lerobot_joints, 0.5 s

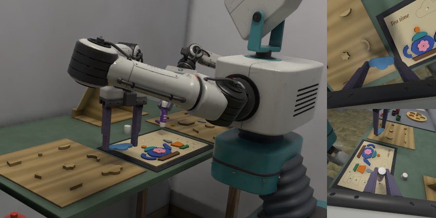R joints 76 51 -65 101 -61 74 -51, 444 -82 119, -9 72 -68, 99 13 1, 23. L joints 117 57 -108 124 -75 87 46, 363 231 70, 0 1 -100, -31 -95 -1, 82. Torso joints 221. Camera -374 1050 469, 57 -78 -25, -79 -60 9
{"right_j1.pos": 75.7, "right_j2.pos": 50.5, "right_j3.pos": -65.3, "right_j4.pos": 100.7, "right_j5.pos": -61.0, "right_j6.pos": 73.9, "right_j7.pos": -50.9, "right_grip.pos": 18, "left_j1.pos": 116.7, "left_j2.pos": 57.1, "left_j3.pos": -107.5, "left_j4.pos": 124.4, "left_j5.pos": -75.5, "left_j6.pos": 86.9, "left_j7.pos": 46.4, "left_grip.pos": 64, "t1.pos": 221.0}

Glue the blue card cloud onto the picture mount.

{"right_j1.pos": 74.8, "right_j2.pos": 54.5, "right_j3.pos": -64.2, "right_j4.pos": 100.2, "right_j5.pos": -58.7, "right_j6.pos": 76.6, "right_j7.pos": -54.7, "right_grip.pos": 0, "left_j1.pos": 110.4, "left_j2.pos": 41.8, "left_j3.pos": -102.1, "left_j4.pos": 115.7, "left_j5.pos": -75.7, "left_j6.pos": 85.2, "left_j7.pos": -2.4, "left_grip.pos": 59, "t1.pos": 220.6}
